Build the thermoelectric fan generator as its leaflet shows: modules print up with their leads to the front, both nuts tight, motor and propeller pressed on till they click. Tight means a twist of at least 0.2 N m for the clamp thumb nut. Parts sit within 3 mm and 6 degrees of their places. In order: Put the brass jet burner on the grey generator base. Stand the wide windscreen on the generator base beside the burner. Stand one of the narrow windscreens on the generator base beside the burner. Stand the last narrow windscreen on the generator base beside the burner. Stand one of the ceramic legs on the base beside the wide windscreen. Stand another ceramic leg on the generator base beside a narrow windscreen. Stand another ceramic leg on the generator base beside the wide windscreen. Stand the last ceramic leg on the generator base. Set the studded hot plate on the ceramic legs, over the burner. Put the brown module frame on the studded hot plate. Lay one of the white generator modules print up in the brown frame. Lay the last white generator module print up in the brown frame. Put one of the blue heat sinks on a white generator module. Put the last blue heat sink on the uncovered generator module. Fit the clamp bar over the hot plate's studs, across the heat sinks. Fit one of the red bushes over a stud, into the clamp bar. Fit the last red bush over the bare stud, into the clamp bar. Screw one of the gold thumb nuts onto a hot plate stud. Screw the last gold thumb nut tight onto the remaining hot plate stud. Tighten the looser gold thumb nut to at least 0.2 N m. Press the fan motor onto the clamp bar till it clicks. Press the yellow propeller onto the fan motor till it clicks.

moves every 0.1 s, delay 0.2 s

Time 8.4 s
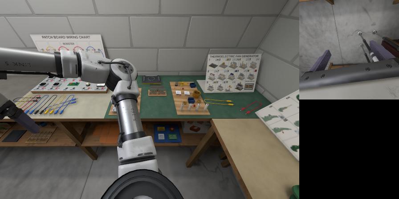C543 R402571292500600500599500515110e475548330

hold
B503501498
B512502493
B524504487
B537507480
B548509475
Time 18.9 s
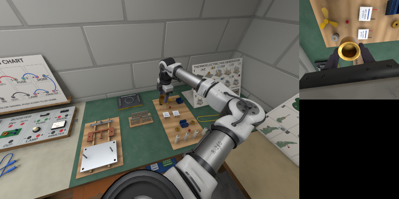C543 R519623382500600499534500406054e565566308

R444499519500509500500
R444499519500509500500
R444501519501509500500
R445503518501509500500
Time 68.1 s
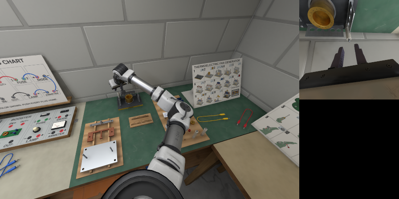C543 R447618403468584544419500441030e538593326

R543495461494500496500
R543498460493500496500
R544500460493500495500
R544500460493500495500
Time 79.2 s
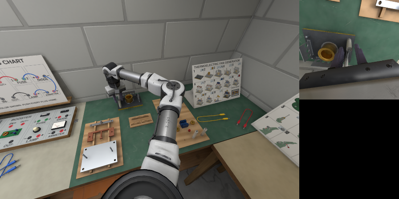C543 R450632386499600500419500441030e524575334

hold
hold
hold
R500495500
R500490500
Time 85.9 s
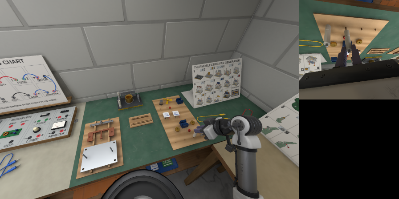C543 R563627329468584544419500441014e571630233

R466477534e521469529
R461482539
R460485541
R460487542
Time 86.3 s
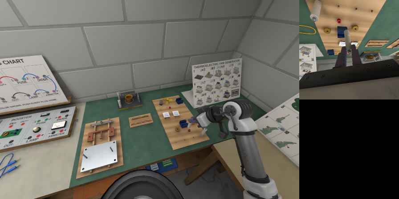C543 R552617340468584544419500441014e581616243

R460488541
R459489541501501500500
R459489542
R459489542
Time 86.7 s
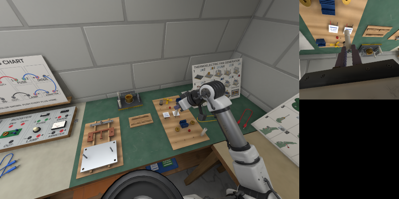C543 R533611360468584544419500442014e582608264

R460489542
R460490541
R460490541
R459489542
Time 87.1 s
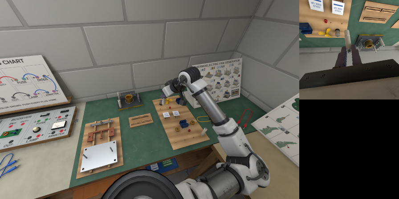C543 R519607375468584544419500442014e578600285

R460489542
R460490542
R460492542e467485542
R459494542e464489539
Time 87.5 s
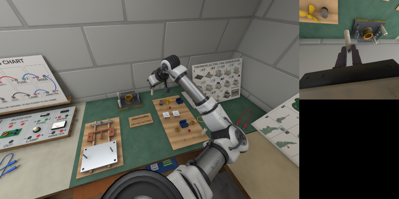C543 R500602394468584544419500442014e568591304

R460499542
R462509540
R466520536
R478533524
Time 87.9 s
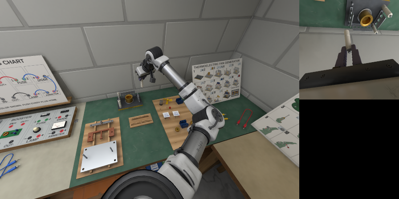C543 R483602412468584544419500442014e552587320

R492542512
R501541503
R502533500
R501523500
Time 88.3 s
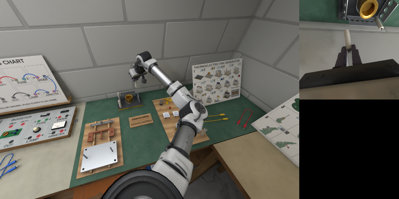C543 R476616417468584544419500441014e546592322

R500517500
R500512500
R500509500
hold
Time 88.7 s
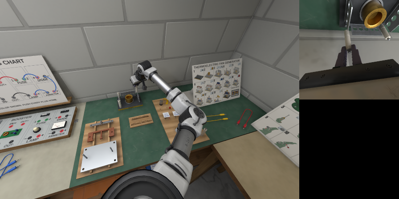C543 R477624418468584544419500442014e547597321

hold
hold
R500500499
R501502499
R501505499
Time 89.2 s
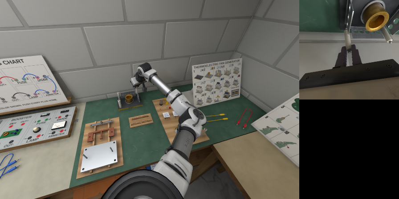C543 R477626418469584545419500442014e547598321

R501506499
R500506499
R500506500
R500506500
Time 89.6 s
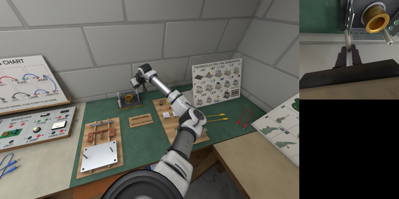C543 R478628418469584545419500442014e547599321

R501506500
R501506500
R500506500
R500506500
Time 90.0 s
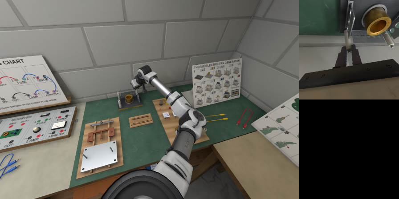C543 R478630418468584544419500442014e547600320

R500505500
hold
R500501500
hold
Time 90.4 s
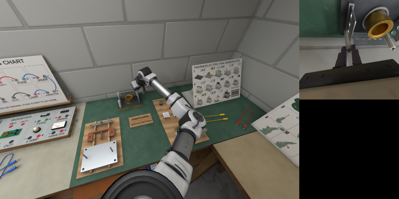C543 R478632418469584544419500442014e547601320

hold
R500501500500500500515
hold
hold
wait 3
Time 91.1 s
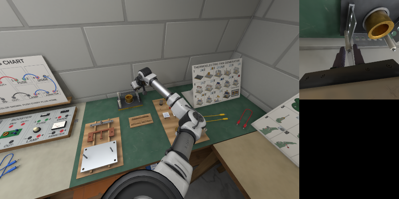C543 R478633418469584545419500442029e547602320

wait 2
R500495500
R500490499
R501484499
R503481498
R510477492499499499500
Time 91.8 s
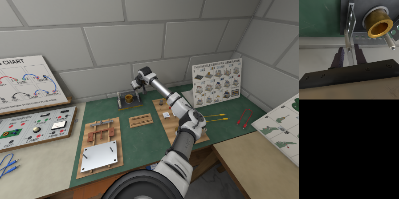C543 R478630417468584545419500442029e548600320

R518476484498497498500
R530479474497495497500
R538485467495493497500e528498478
R543491463495492496500
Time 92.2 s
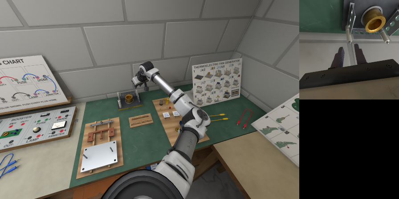C543 R483619410469586541421501438029e553594317

R544495461494491495500
R545498460494491495500
R545498460494492495500
R546499461495492495500
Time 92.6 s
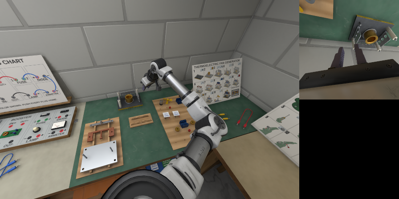C543 R500617397470589533427501431029e566594306

R546499461495491495500
R546499461495491495500
R546499460495491494500
R546499460495491494500e517499467
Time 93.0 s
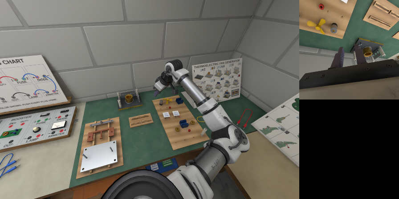C543 R519616381473593524436501423029e576594292

R546499461495492494500e518491463
R546499461495492494500e518481461
R546499461496491494500e517474458
R546499461496491494500e514473458
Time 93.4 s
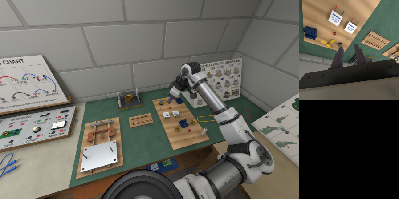C543 R538616365478596515446501416029e583590277

R546499462496492494500e511472457
R546500462496492494500e508475458
R546501462497492494500e505483458
R543506464497492493500e502483463
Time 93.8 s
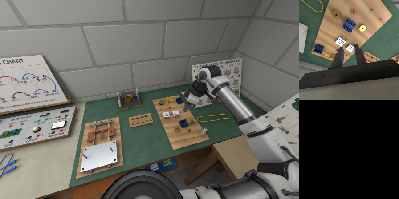C543 R559615347486599507458501409029e588579258

R538508469497492493500e500481468
R529511476497492494500e499487477
R521514483498493494500
R513515490498494495500
